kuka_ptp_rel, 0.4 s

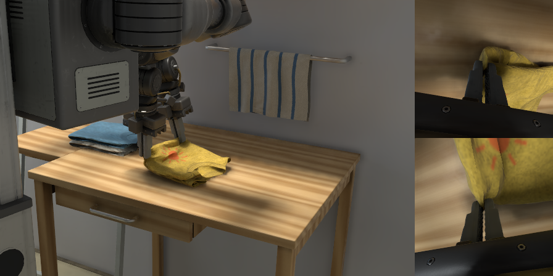R joints 90 -13 -116 95 -60 -12 15, 415 88 58, 13 12 -98, 5 -99 -11, 6. L joints 87 18 -112 87 -54 -7 -18, 577 103 57, 17 -18 -97, 5 -98 19, 6. Torso joints 733. Base. Camera -528 -834 524, 76 57 -31, 61 -79 3

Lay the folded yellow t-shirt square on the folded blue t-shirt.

R: PTP_REL {A1 -0.36, A2 1.06, A3 0.06, A4 -4.18, A5 3.96, A6 0.86, A7 -7.39}
R: GRIP(5.6)
L: PTP_REL {A1 0.17, A2 2.82, A3 -0.93, A4 -1.51, A5 3.72, A6 -0.08, A7 -1.56}
L: GRIP(5.8)
SET_torso({t1 2.3})
